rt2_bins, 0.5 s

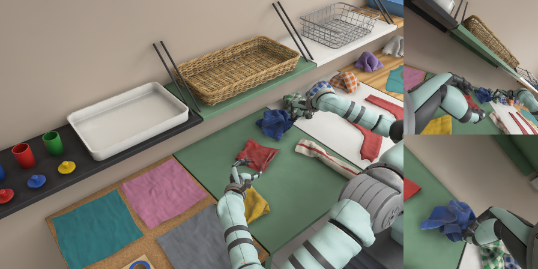R 623 -193 88, 17 2 -98, 99 0 17, 0, tips 13 32 105, 18 41 105, 6 40 106. L 426 223 208, -1 -99 -17, -100 1 0, 45, tips 13 -11 104, 18 -68 105, 3 -68 105. Base. Camera -147 796 1028, 64 -42 -65, -58 -81 -4

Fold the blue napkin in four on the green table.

0 95 139 178 146 92 131 255 128 128 128 128 128 128 128 128 128 128 128 128 128 128 128 113 128 128 128 128 128 128 128 128 128 128 128 128
